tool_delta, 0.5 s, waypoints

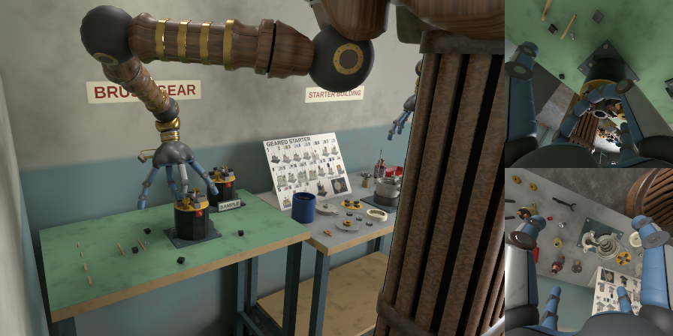R 701 313 1468, 0 100 0, -99 0 -16, 195, tips 0 -110 179, 109 0 179, 0 109 179, -109 0 179. L -215 436 1019, 18 94 -29, -50 34 79, 4, tips 0 11 163, 121 0 175, 0 -12 163, -122 0 175. Base. Camera 1373, 1 31 95, 100 -3 0

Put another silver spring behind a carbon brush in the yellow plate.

R500500500t500500500i500500500m500500500r500500500 L500501501500500500496t500499500i500500500m500501500r500500500 B500500500
